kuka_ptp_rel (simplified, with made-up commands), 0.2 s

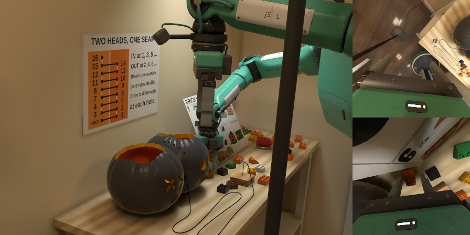R joints 67 58 -97 110 -107 67 -59, 480 -277 796, -4 9 -99, -91 -41 0, 50. L joints 118 64 -106 97 103 -98 33, 566 419 1163, 0 0 -100, 0 -100 0, 110. Torso joints 669. Base. Camera 636 1219 1345, -2 -97 -24, -100 1 5

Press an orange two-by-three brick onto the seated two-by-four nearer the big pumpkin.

R: PTP_REL {A1 -0.90, A2 -0.47, A3 -0.24, A4 -0.87, A5 -0.70, A6 -0.86, A7 -0.11}
